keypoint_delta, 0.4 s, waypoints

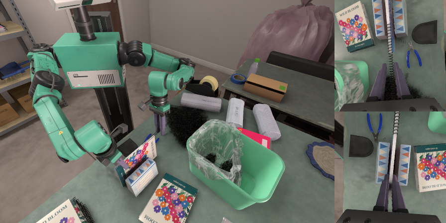R -155 583 324, 20 97 15, 75 -5 -65, 6. L -22 558 471, 2 97 -24, -75 17 64, 18. Camera 708, 1 68 73, 100 -1 0

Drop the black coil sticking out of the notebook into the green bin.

R500504500503500497496500503 L489520501501499497494501503
